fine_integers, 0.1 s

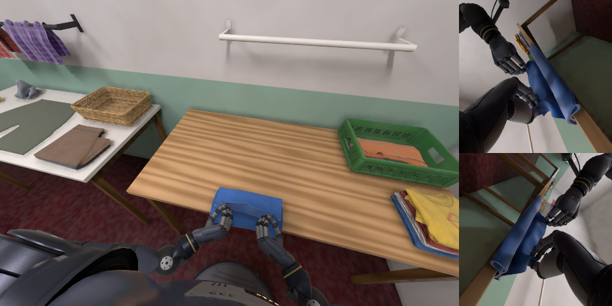R 338 -75 59, 100 3 -8, -3 100 1, 3, tips 16 41 122, 21 58 124, 4 59 125, -12 55 122, -28 57 109. L 337 96 60, 100 -3 -7, 3 100 0, 1, tips 16 -40 124, 21 -56 126, 4 -56 126, -12 -49 122, -27 -52 110. Base. Head 14 48. Camera 127 19 616, 65 16 -74, 24 -97 0
33828,-7529,5873,-214,16496,294,302,1566,4076,12173,2123,5827,12418,445,5930,12451,-1247,5482,12151,-2775,5705,10942,33702,9595,5991,196,16417,-249,148,1604,-3953,12388,2068,-5626,12603,358,-5574,12564,-1247,-4948,12187,-2715,-5162,10953,0,0,0,2427,8387

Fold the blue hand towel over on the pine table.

33829,-7535,5869,-215,16496,292,0,1653,4749,11973,2056,5310,12229,460,5714,12355,-1248,5475,12153,-2772,5700,10943,33675,9583,5995,197,16417,-246,0,1624,-5434,11798,2015,-4656,12264,428,-5003,12268,-1248,-4941,12188,-2714,-5157,10953,-17,0,-2,2403,8388
